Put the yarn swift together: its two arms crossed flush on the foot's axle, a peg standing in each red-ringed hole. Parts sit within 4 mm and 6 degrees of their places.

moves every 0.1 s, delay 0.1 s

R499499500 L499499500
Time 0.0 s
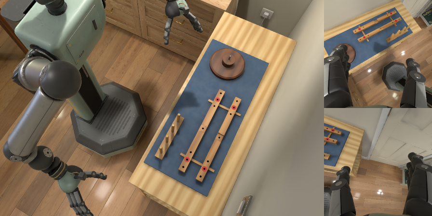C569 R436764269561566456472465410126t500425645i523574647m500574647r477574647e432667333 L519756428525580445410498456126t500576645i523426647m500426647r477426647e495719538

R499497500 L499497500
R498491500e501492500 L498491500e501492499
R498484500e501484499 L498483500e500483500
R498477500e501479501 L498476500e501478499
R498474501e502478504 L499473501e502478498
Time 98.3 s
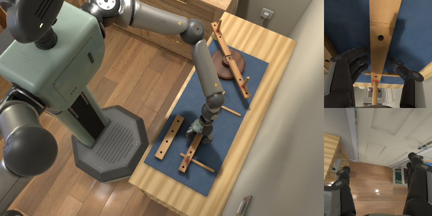C569 R430741218558566451466465413126t500425645i523574647m500574647r477574647e430643282 L539846341486596474588499452045t500532645i523470647m500470647r477471647e526739420

Lt500495500i500505500m500505500r500506500
Lt500495500i500505500m500505500r500506500
Lt500495500i500505500m500505500r500506500
Lt500495500i500505500m500505500r500501500
Lt500499500i500505500m500505500r500500499
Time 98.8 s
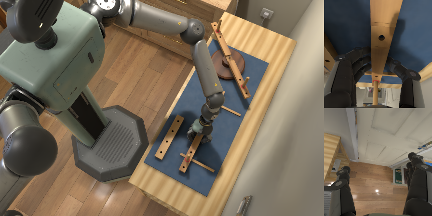C569 R430741218558566451466465413126t500425645i523574647m500574647r477574647e430643282 L539846341486596474588499452031t500526645i523477647m500477647r477479647e526739420

Lt500499500i500501500m500501500r500503499
Lt500488496i500505498m500506498r500509497
Lt500476491i500511496m500511496r500514496
Lt500469486i500515494m500515494r500517494
L499498501
L498491501i500515495m500515495
L499481500r500517494
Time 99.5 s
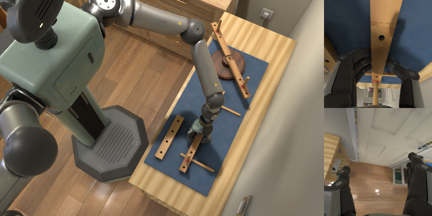C569 R430741218558566451466465413126t500425645i523574647m500574647r477574647e430643282 L539846341486596474587499452026t500524645i523480646m500480646r477480646e526739420

L500468500
L500457501
L500448501
L499446502e508472508
L501444505
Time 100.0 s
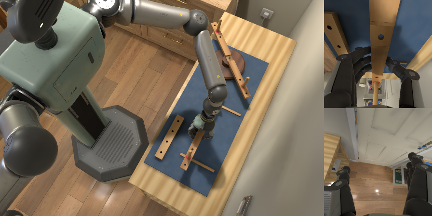C569 R430741218558566451466465413126t500425645i523574647m500574647r477574647e430643282 L539828341487596474588499452026t500524644i523480647m500480647r477480646e529730425

L502446511
L504451518501498500500
L506458523501495500500
L506468524501489501500
L506476524501483501500
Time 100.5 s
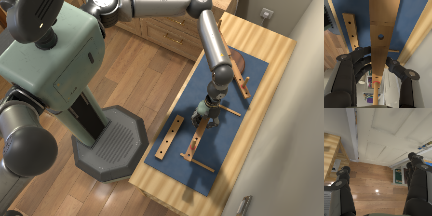C569 R430741218558566451466465413126t500425645i523574647m500574647r477574647e430643282 L542801347488596473589499455026t500524644i523480647m500480647r477480646e531717436

L506482524500481500500
L507484527500481500500
L508487530501481501500
L508489532501481501500
L508491531501482500500
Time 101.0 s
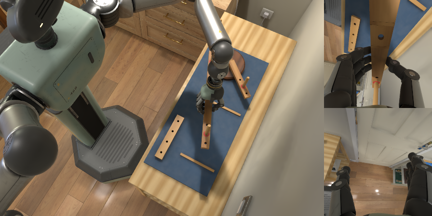C569 R430741218558566451466465413126t500425645i523574647m500574647r477574647e430643282 L546792362496596471599500488026t500524644i523480647m500480647r477480646e527714452

L508492530501481500500
L507494526501481500500
L506496524501482500500
L507498524501482500500
L508499525501481501500e493495512
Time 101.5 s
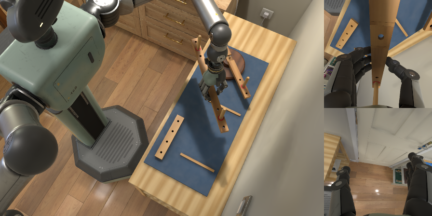C569 R430741218558566451466465413126t500425645i523574647m500574647r477574647e430643282 L552789377506596472597501523026t500524644i523480647m500480647r477480646e521712465

L509501525501481501500
L510501525501481500500
L510503525501481500500
L511504526501481500500
L512505527501482500500
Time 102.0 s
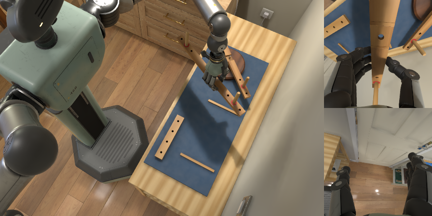C569 R430741218558566451466465413126t500425645i523574647m500574647r477574647e430643282 L558790390515596476583501556026t500524644i523480647m500480647r477480646e516711473

L513506527501482500500
L513508528501481501500
L514509528501481501500
L515510529501481500500
L516511529500481500500
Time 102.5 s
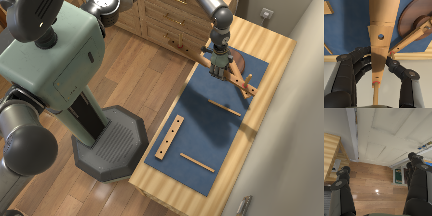C569 R430741218558566451466465413126t500425645i523574647m500574647r477574647e430643282 L566795405521597484558501581026t500524644i523480647m500480647r477480646e513711478

L516512530500481500500
L518514530501481500500t500472488i500516494m500516494
L518516531501482500500
L519516531501482500500
L520518532501481501500
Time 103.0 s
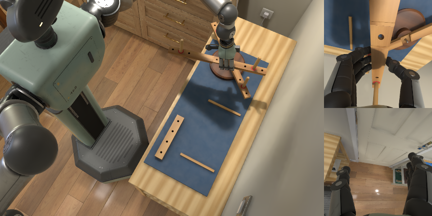C569 R430741218558566451466465413126t500425645i523574647m500574647r477574647e430643282 L577803422525597492526501596026t500524644i523480647m500480647r477480646e511713479

L521519531501481501500
L521520532501481500500e509505489
L521520532500482500500
L520518529500484500500
L516516525501486500500
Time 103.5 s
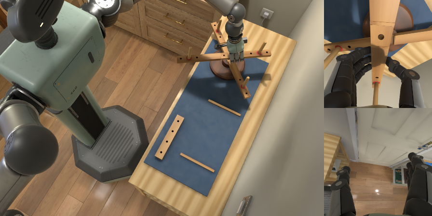C569 R430741218557566451466465413126t500425645i523574647m500574647r477574647e430643283 L590814439525597502491500600026t500524644i523480647m500480647r477480646e514716475

L511511517501489500500
L506506510500493500500
L502502505500496500500
L500499503
L499498500500499500500
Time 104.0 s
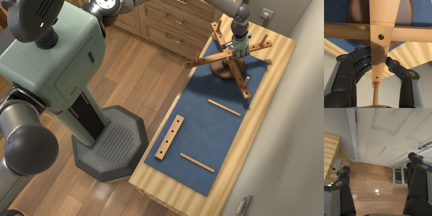C569 R430741218557566451466465413126t500425645i523574647m500574647r477574647e430643282 L596821448524597507473500596026t500524644i523480647m500480647r477480646e517719470

hold
hold
hold
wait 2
L497497499
hold
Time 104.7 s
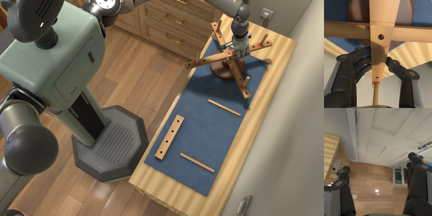C569 R430741218557566451466465413126t500425645i523574647m500574647r477574647e430643282 L596821448524597507473500596026t500524644i523480647m500480647r477480646e517720470

L498497499
hold
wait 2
L500499500
L502501501499500500500
L502502502
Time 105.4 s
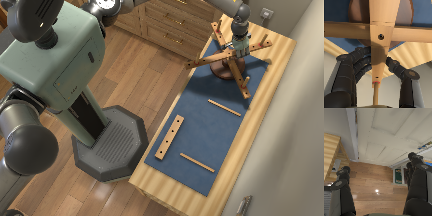C569 R430741218557566451466465413126t500425645i523574647m500574647r477574647e430643282 L596821448524597507473500596026t500524644i523480647m500480647r477480646e517720470

L502501502
L502501501499500499500
L502501501
L502501501
L502501501
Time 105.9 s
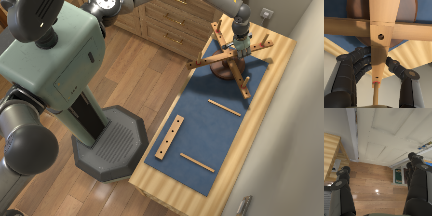C569 R430741218557566451466465413126t500425645i523574647m500574647r477574647e430643282 L598823449525597506473502596026t500524644i523480647m500480647r477480646e517721469

L501502501
L500502501
L499503500
L499503500
L499502499
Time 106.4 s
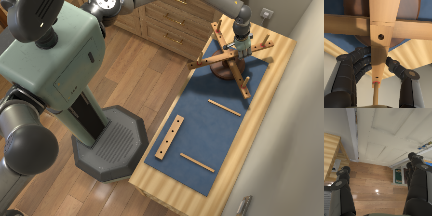C569 R430741218557566451466465413126t500425645i523574647m500574647r477574647e430643282 L600825450525597506473502596026t500524644i523480647m500480647r477480646e518722467

L498501499
L498501499
L498501500
L498501500
L498502500
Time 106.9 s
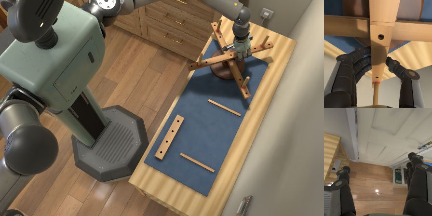C569 R430741218557566451466465413126t500425645i523574647m500574647r477574647e430643282 L600827449525597505473502596026t500524644i523480647m500480647r477480646e518723467

L498503500
L498503500
L499503500
L499503499
L499503499
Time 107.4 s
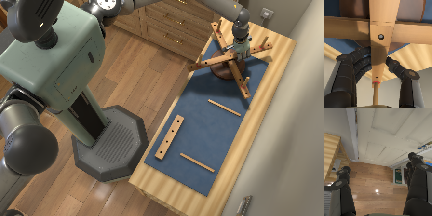C569 R430741218558566451466465413126t500425645i523574647m500574647r477574647e430643282 L600830450525597506473502596026t500524644i523480647m500480647r477480646e519724466

L498504500
L498504500
L498503500
L498502499
L498501500
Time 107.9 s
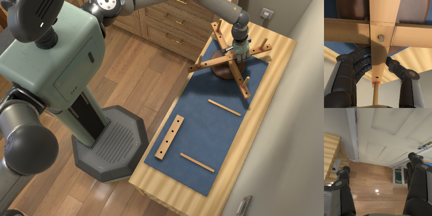C569 R430741218557566451466465413126t500425645i523574647m500574647r477574647e430643283 L600833450525597506473502596026t500524644i523480647m500480647r477480646e519726464

hold
Lt500473488i500517493
hold
hold
L499498499
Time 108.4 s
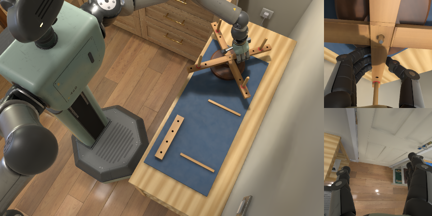C569 R430741218558566451466465413126t500425645i523574647m500574647r477574647e430643282 L600834450525597505473502596026t500524644i523480646m500480646r477480646e519726464

Lt500479492i500513496m500512496r500513496
Lt500493498i500504499m500504499r500504499
Lt500501500i500499500m500499500r500499500
hold
Li500499500m500499500r500499500
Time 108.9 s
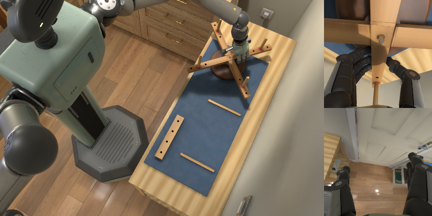C569 R430741218558566451466465413126t500425645i523574647m500574647r477574647e430643283 L600833450525597506473502596028t500525645i523479647m500479647r477480647e519726464

Lt500500499i500499500m500499500r500499500
L498497500t500502500i500497500m500497500r500497500
L496491499500500499500t500507500i500492500m500492500r500492500
L494483499t500511500i500490500m500489500r500489500
L491472498t500512500i500488500m500488500r500488500
L488463497t500512501i500488500m500488500r500488500
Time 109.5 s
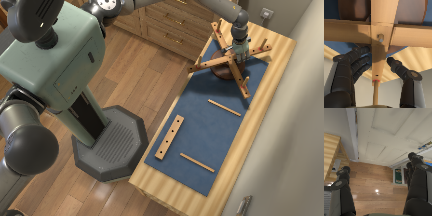C569 R430741218557566451466465413126t500425645i523574647m500574647r477574647e430643283 L599830449526597506473502596042t500531645i523472647m500472647r477472647e518724467

L484459495500503497500t500512501i500488500m500488500r500488500
L481460493501507494500t500513500i500488500m500488500r500488500
L479463492501510491500i500491500m500491500r500491500
L478465490501512489500t500505500
L476467490502513489500t500502500
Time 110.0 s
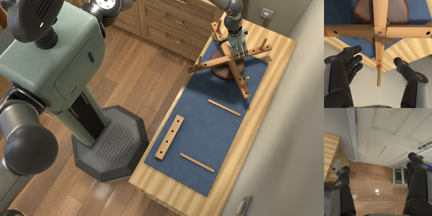C569 R430741218558566451466465413126t500425645i523574647m500574647r477574647e430643282 L591810447534594504482503598075t500548645i523455647m500455647r477455647e508714482

L476467489502513489500
L477469490501512489500
L480473491501511490500
L483478492501509492500
L487482494500507494500
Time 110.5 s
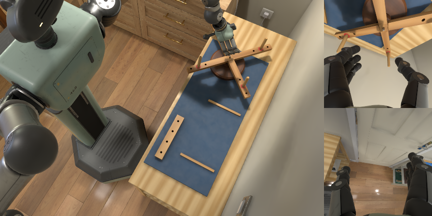C569 R430741218558566451466465413126t500425645i523574647m500574647r477574647e430643283 L579793442553585496505501600079t500549645i523453647m500453647r477453647e492705496

L491487496500505496500
L495492498500503497500
L497496499
hold
hold
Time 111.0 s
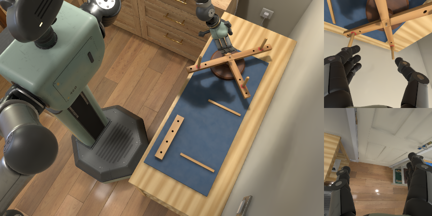C569 R430741218558566451466465413126t500425645i523574647m500574647r477574647e430643283 L576787440559581492513500599079t500549645i523453647m500453647r477453647e486702499

hold
hold
hold
hold
hold
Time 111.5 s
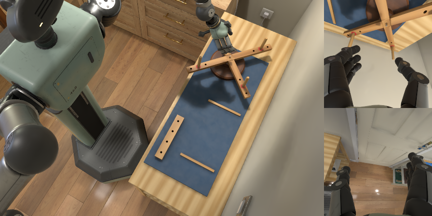C569 R430741218558566451466465413126t500425645i523574647m500574647r477574647e430643283 L576787440558581492513501599079t500549645i523453647m500452647r477453647e486702499

hold
hold
hold
hold
hold
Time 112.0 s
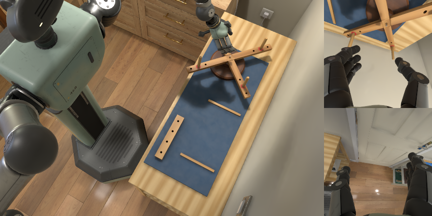C569 R430741218558566451466465413126t500425645i523574647m500574647r477574647e430643283 L576787440558581492513501599079t500549645i523453647m500453647r477453647e486702499

done
